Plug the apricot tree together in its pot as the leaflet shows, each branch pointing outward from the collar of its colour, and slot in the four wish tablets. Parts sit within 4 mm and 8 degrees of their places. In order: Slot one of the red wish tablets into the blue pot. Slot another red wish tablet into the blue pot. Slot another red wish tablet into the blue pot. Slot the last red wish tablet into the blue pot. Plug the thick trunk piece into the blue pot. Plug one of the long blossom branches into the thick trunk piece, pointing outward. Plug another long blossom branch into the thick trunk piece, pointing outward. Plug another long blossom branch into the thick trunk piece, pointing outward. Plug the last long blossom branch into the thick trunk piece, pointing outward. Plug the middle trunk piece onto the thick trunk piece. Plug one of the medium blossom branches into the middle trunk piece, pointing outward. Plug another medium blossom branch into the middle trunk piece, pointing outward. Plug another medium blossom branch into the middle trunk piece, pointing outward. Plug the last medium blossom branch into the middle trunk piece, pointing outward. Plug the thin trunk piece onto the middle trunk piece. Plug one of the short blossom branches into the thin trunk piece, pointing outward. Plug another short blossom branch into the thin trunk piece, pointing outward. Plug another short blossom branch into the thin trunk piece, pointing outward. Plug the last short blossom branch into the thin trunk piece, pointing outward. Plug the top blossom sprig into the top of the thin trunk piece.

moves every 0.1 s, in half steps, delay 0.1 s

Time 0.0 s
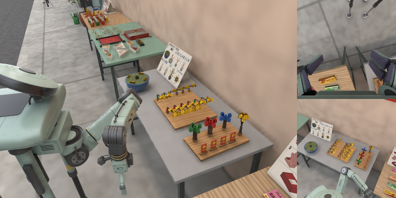C534 R464701396500600500495500600120e470663483

hold
R500494500
R500482500e500482500
R500470500e500468500
R500468500e500464500
R500480500e500478500
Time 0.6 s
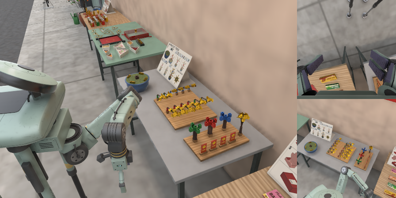C534 R464696396500600500495500600120e469657483

hold
hold
hold
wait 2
R501496496499502499500
R503490489496506499500
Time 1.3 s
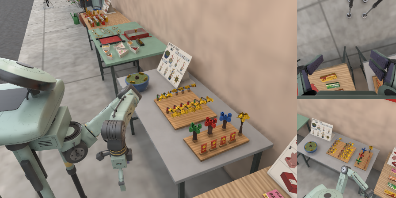C534 R464695395500600500495500600120e470656483

R504482476490512496500
R505474463486518495500
R505464452481524490500
R505450438476530488500
R503436428472534486500
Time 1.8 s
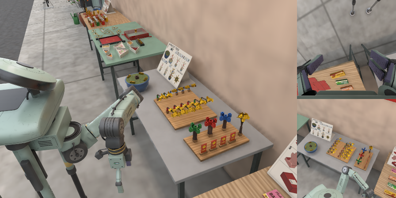C534 R465688387505599488510512599120e473658478

R500422419466540483500
R497408414462546479500
R493390410456550477500
R487372407452552472500
R482356410447554468500
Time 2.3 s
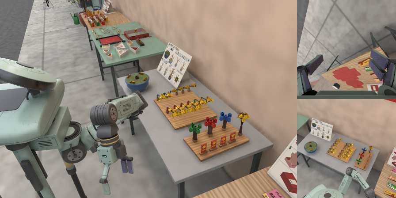C534 R465665365509588454551536578120e479659465

R478342420443556467500e525516432
R476328430439556463500e526522425
R479318444436552463500e522522421
R485308458430548460500e517524416
R495302476427542460500e513526409
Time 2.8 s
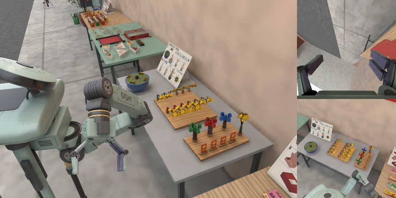C534 R459622347499552415589540523120e484663446

R513304493425534460500e509528402
R531318505423526464500e503530402
R555330512422518466500e497532397
R579350513423510470500e490534393
R599378507429500475500e482532393
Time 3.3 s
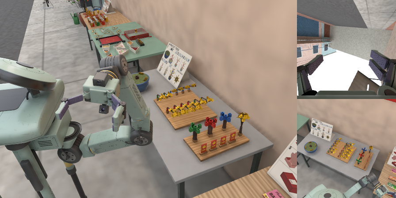C534 R467575347482493402598507482120e484669420

R619408496433492482500e473534390
R634440474439486488500e466536392
R638474453448482494500e456534390
R608482460452490498500e446520395
R552468501452506503500e444502412
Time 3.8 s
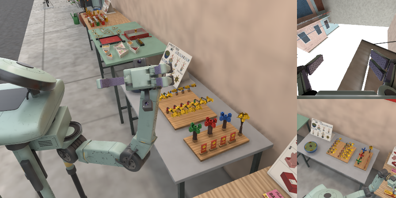C534 R498558342485448416599485491120e474674394

R515452539449520506500e441488426
R508456552448526511500e443482436
R518474542449526512500e438482440
R526490528451526516500e436482443
R530504515454524519500e434482447
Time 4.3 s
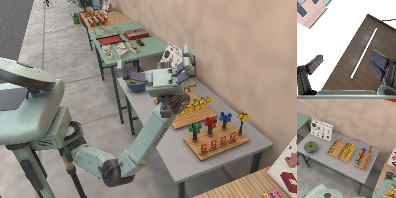C534 R504550350477417449597486479120e459670378

R534516500455524523500e433482451
R537528485461522526500e433484457
R534536471464522529500e433484460
R528542460466520529500e434486464
R523544450471520530500e437488470
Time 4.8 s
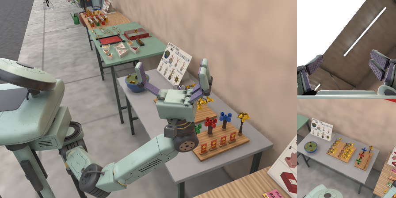C534 R513556346490402486593496463120e443666367

R518548442476518530500e442488474
R510550438479516530500e445490477
R503550433481516529500e446490481
R498546436486516526500e453490485
R494544438489514523500e457488489
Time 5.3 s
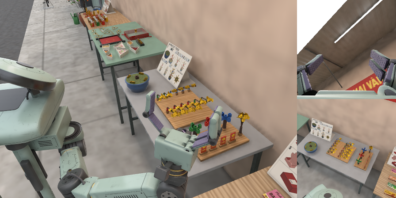C534 R515569331515401505585510449120e429664362

R491542441492512523500
R488536446493510521500
R488530455495510517500
R490522465496508513500
R493518473497506509500e483494500
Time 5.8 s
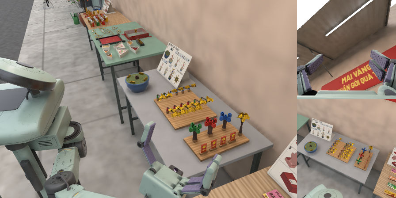C534 R513578317532406509577521440120e421663359

R494512483
R497504492500502503500
R499502496
hold
hold
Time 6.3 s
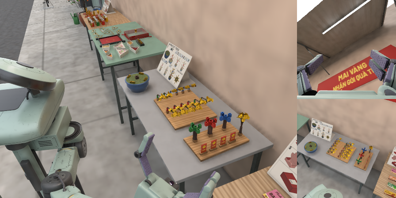C534 R512581314536407509575523438120e419662359

hold
R501500501
R504498499
R511498497506502500500
R518498493510504501500
R525496491514506503500e508510497
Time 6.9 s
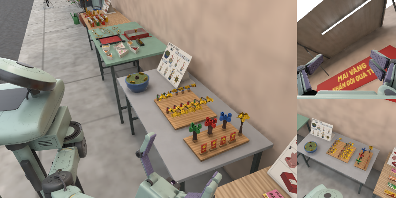C534 R514580313536407505574525438120e420662359

R534496488516506504500e514514500
R542498488520506508500e514516497
R548498491521506510500e516516498
R554500494523506514500e520520497
R562504496524506518500e521522498
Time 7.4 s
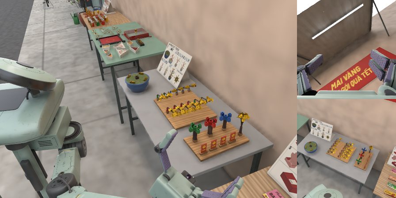C534 R525579310543410488568541439120e425666359

R567510503523502522500e521526498
R569510515522498527500e525528500
R568514527519494529500e523530500
R566514542512490531500e527530501
R560514556505484532500e528532502
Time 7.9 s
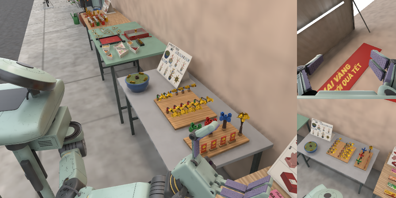C534 R542582316562426475557565450120e431673359

R555516570499480533500e533534504
R548516588492474531500e533536507
R540518606485468530500e538536509
R536524621479462527500e547538515
R539538635473460527500e554538522
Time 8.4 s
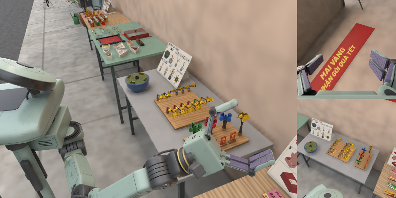C534 R554587339583445499549575456120e440682361

R547556652468456527500e563532530
R557578670461456529500e567526537
R566604687454454533500e566520544
R573632703447454537500e569508550
R571660711437454542500e567500557
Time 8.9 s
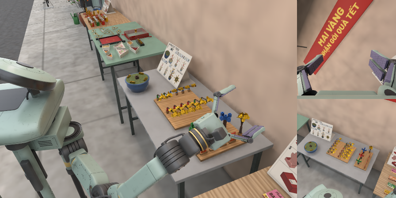C534 R568608383585477547547571448120e456688370

R561686707430456543500e564490557
R541698690426456545500e554480556
R519700664424458543500e547476555
R498696634426458542500
R481674596433462538500
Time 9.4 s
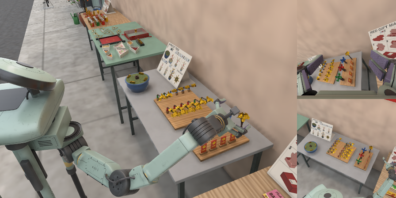C534 R577657429558544568549548427120e469686384

R470654571438462535500
R462628550447466532500
R462602530455472529500
R463582517459476525500
R468562510466480520500
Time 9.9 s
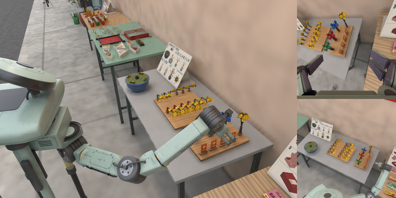C534 R568689441524583551560528425120e476682394

R475544506476484516500
R483528503486490511500
R490514502492494506500
hold
hold
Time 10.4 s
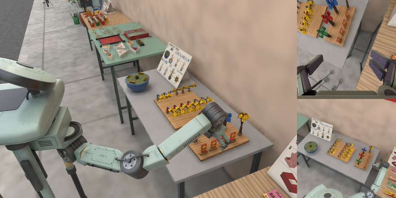C534 R564696442513590541564524427120e477681397

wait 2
B500501500
B502504500
B503507500
B505511500
B506515500
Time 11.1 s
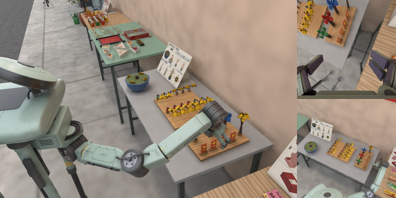C534 R565696445513590542564524427120e478681400

B508518500
B509521500
B511524500
B512528500
B513531500
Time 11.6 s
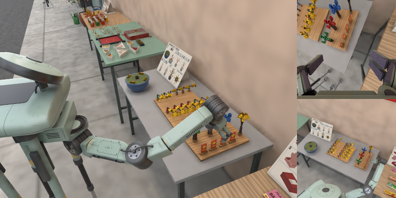C534 R569696457513590542564524427120e483681411

B514533500
B515535500
B517537501
B518540501
B518542500
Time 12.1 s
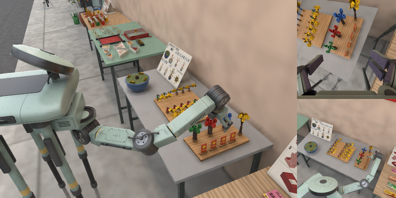C534 R576696476513590542564524427120e490681431

B518543500
B520545500
B520545500
B520547500
B520548500
